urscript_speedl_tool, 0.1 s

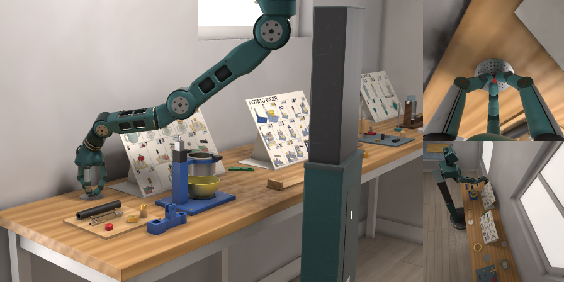R -397 548 1753, 0 100 1, 86 1 -52, 8, tips 0 -11 152, 12 7 152, -10 6 152. Base. Camera 567, 0 21 98, 100 0 0

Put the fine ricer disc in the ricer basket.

speedl(in_tool([0.000, 0.000, -0.069, 0.00, 0.00, 0.00]), a=5)
rq_move(255)
set_thumb([0.000, 0.000, 0.000])
set_index([0.000, 0.000, 0.000])
set_middle([0.000, 0.000, 0.000])
set_base([0.000, 0.000, 0.00])
